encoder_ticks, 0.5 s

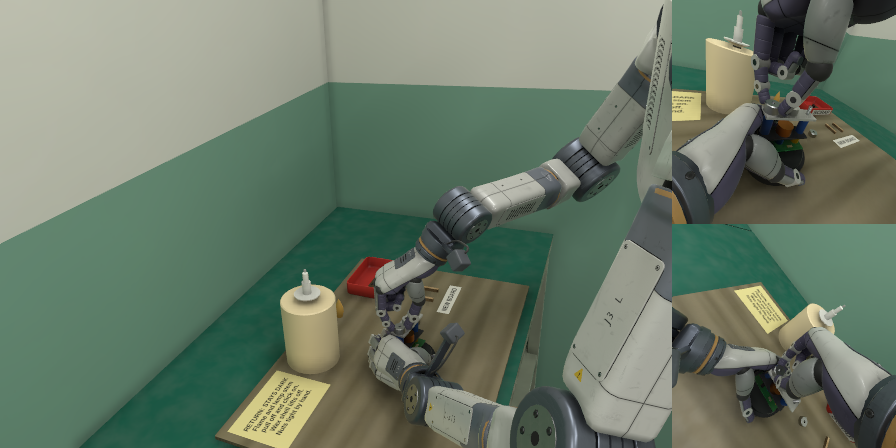R joints 23 25 -61 105 8 -66 44, 457 -24 113, 0 0 -100, 93 37 0, 5, tips 12 31 124, 17 59 125, 6 44 71, -10 40 63, -21 40 57. L joints 15 19 -62 67 1 15 83, 446 -65 35, -2 -87 -50, -97 14 -20, 85, tips 16 3 125, 21 -95 125, 4 -98 124, -13 -103 121, -28 -107 100. Torso joints 868. Base. Camera 181 748 696, 40 -81 -43, -91 -42 -6
2314,2333,1350,3243,2133,1298,2554,5,12,31,124,17,59,125,6,44,71,-10,40,63,-21,40,57,2219,2261,1348,2807,2063,2218,2995,85,16,3,125,21,-95,125,4,-98,124,-13,-103,121,-28,-107,100,868,0,0,2048

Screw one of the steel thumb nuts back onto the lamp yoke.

2258,2237,1393,3221,1958,1129,2753,0,21,69,105,23,24,105,6,44,66,-10,40,58,-20,41,53,2222,2260,1344,2803,2064,2218,2998,83,15,2,124,21,-95,125,4,-97,125,-13,-102,121,-28,-106,100,868,0,0,2048
